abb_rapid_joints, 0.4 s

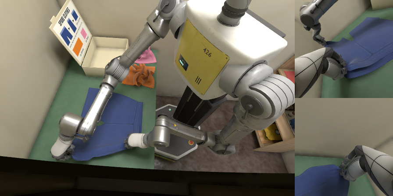R joints 45 11 -46 68 20 -56 30, 757 -4 861, 6 0 -100, 91 40 5, 0, tips 17 42 133, 23 56 135, 3 50 134, -11 50 131. L joints -7 12 -37 126 0 -72 6, 432 85 838, 6 -2 -100, -85 52 -6, 0, tips 20 -55 130, 24 -70 135, 7 -69 134, -11 -68 132. Torso joints 822. Base. Camera 480 268 1654, -25 -43 -87, -89 45 3
T_ROB_R: MoveAbsJ [45.0,11.4,-46.1,68.2,20.2,-55.8,29.7], vmax, fine, tool0;
T_ROB_R: g_MoveTo 0.0;
T_ROB_R: Set_thumb [17.3,42.1,132.9];
T_ROB_R: Set_index [23.5,55.8,135.3];
T_ROB_R: Set_middle [3.0,49.6,134.4];
T_ROB_R: Set_ring [-11.2,49.8,131.0];
T_ROB_L: MoveAbsJ [-7.2,12.0,-37.1,125.7,0.2,-72.5,6.2], vmax, fine, tool0;
T_ROB_L: g_MoveTo 0.0;
T_ROB_L: Set_thumb [19.6,-54.6,130.1];
T_ROB_L: Set_index [24.4,-69.8,134.7];
T_ROB_L: Set_middle [6.6,-68.8,133.5];
T_ROB_L: Set_ring [-11.1,-68.0,131.6];
Set_torso [821.7];
Set_base [0.0,0.0,0.0];

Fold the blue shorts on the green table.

T_ROB_R: MoveAbsJ [43.5,16.2,-45.4,79.3,19.6,-61.7,32.0], vmax, fine, tool0;
T_ROB_R: Set_thumb [20.0,68.6,120.7];
T_ROB_R: Set_index [21.0,38.1,127.0];
T_ROB_R: Set_middle [5.7,42.4,129.9];
T_ROB_R: Set_ring [-11.1,51.6,131.7];
T_ROB_L: MoveAbsJ [-6.5,13.0,-40.4,129.3,-2.3,-74.5,8.1], vmax, fine, tool0;
T_ROB_L: Set_thumb [20.5,-72.3,120.4];
T_ROB_L: Set_index [22.7,-54.5,129.6];
T_ROB_L: Set_middle [6.5,-64.4,132.2];
T_ROB_L: Set_ring [-11.1,-67.0,131.5];
